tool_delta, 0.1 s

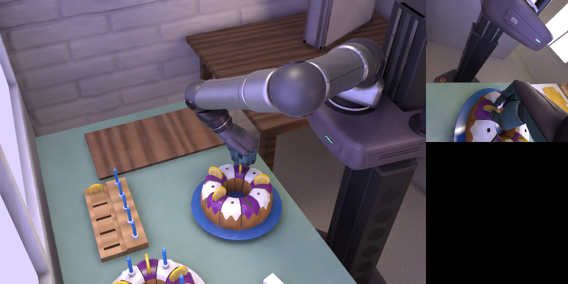R 76 833 885, -2 100 1, 96 2 -28, 0, tips 14 35 124, 16 55 125, 7 44 71, -10 41 63, -22 39 57. Base. Camera 945, 0 65 76, 100 0 0

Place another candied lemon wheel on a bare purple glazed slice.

R500500500500500500508t501493500i499508500m500500501r500500501l500500501 B500500500
